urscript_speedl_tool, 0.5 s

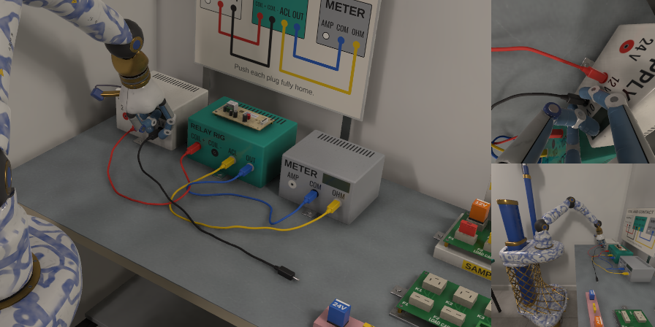R -150 816 1424, 18 95 26, 55 -31 77, 28, tips 0 27 106, 17 9 147, -17 9 146. Base. Camera 863, 3 53 85, 100 -6 0

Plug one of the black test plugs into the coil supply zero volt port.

speedl(in_tool([0.001, -0.049, -0.008, -0.46, 0.02, -0.04]), a=5)
rq_move(206)
set_thumb([0.000, 0.000, 0.002])
set_index([-0.002, 0.000, 0.000])
set_middle([0.000, 0.000, 0.000])
set_base([0.000, 0.000, 0.000])
